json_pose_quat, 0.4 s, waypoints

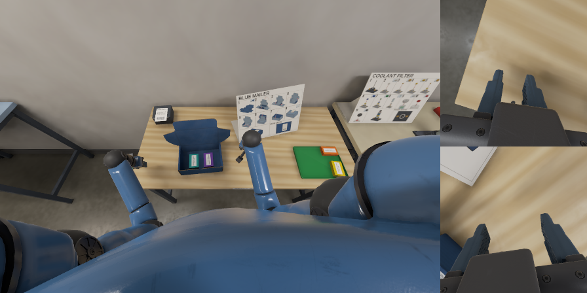R 445 -237 111, 24 -19 -95, -62 -79 0, 74. L 477 357 78, 29 1 -96, 2 -100 0, 30. Base. Head -10 60. Camera 96 -12 826, 49 -9 -87, -18 -98 0
{"right": {"position": [0.445, -0.237, 0.111], "rotation": [0.050, 0.933, -0.324, 0.147], "gripper": 0.074}, "left": {"position": [0.477, 0.357, 0.078], "rotation": [0.002, -0.989, -0.009, -0.146], "gripper": 0.030}, "base": [0.000, 0.000, 0.000], "head": [-0.179, 1.050]}

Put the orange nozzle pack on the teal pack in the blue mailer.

{"right": {"position": [0.433, -0.386, 0.099], "rotation": [0.074, 0.867, -0.474, 0.136]}, "head": [-0.178, 1.050]}
